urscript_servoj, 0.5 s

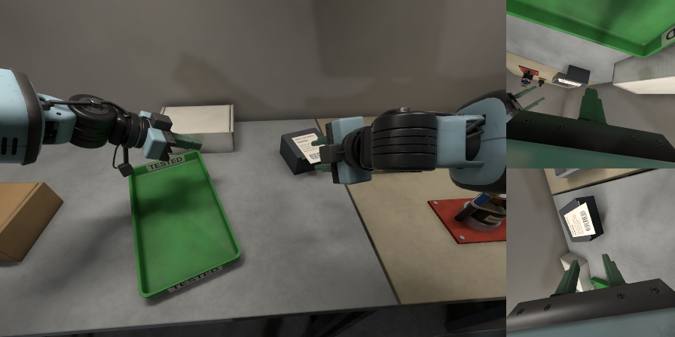R joints 125 54 -106 129 48 -63 -10, 527 -184 164, 69 17 -71, -71 -9 -70, 42. L joints 138 34 -136 94 1 17 99, 603 93 152, 34 -74 -58, 91 42 1, 0. Torso joints 437. Base. Head -5 46. Camera 177 -7 500, 69 -6 -72, -9 -100 0
servoj([2.1819, 0.9339, -1.8472, 2.2440, 0.8378, -1.0918, -0.1818]) # right
rq_move(157) # right
servoj([2.4051, 0.5915, -2.3760, 1.6434, 0.0154, 0.2885, 1.7324]) # left
rq_move(255) # left
set_torso([0.437])
set_base([0.000, 0.000, 0.0000])
set_head([-0.0876, 0.8038])

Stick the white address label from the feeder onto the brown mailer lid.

servoj([1.8419, 1.1995, -1.7813, 2.2724, 0.0765, -0.8292, -0.0575]) # right
rq_move(164) # right
servoj([2.4057, 0.5920, -2.3766, 1.6431, 0.0153, 0.2895, 1.7327]) # left
set_base([0.000, 0.000, 0.0002])
